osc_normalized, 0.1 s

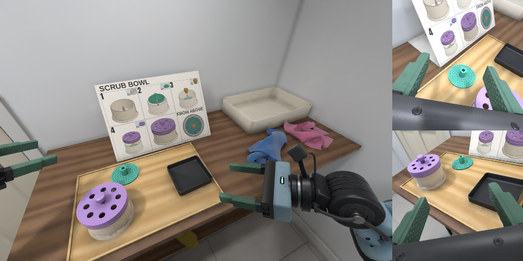R 439 -103 977, 44 85 -29, 89 -46 0, 79. L 510 331 1031, 78 -50 -37, -57 -82 -9, 72. Base. Camera 208 -6 1303, 80 -6 -60, -7 -100 0

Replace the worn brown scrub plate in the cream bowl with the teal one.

[0.006, 0.149, -0.015, -0.036, 0.021, 0.001, -0.35, 0.008, 0.001, -0.049, 0.008, 0.048, 0.072, -0.18, 0.000, 0.000, 0.000]
